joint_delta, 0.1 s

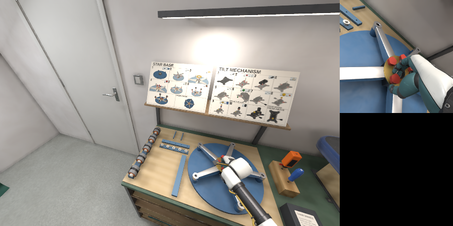R joints -11 32 102 8 -59 41, 393 -436 107, 0 0 -100, 88 -47 0, 30, tips 15 25 124, 24 69 125, 6 70 125, -10 40 66, -22 39 59. Torso joints 437. Base. Head -13 35. Camera 77 -25 817, 80 -18 -58, -22 -98 0

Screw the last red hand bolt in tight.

R473573503658589337501t500500500i500500500m500499501r500500500l500500500 B500500500
